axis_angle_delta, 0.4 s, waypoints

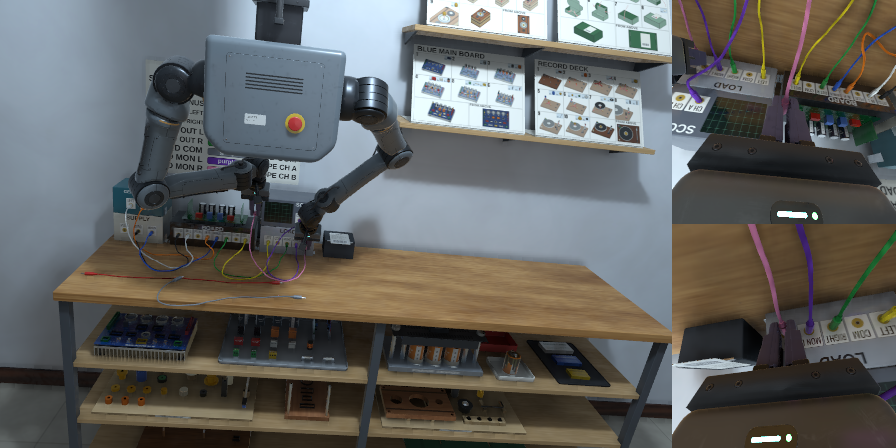R 461 -148 857, 61 -2 -79, 3 100 0, 10. L 411 49 994, 42 -1 -91, 3 100 0, 10. Base. Camera -1288 -31 1549, 94 -12 -32, -9 -99 11

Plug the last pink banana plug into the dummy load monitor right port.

right position: 0.6 0.0 0.1; rotation: 0.12 -0.79 -0.60 0.3; gripper: 0.0
left position: 0.1 0.0 0.0; gripper: 0.0
base: 0.0 0.0 0.0
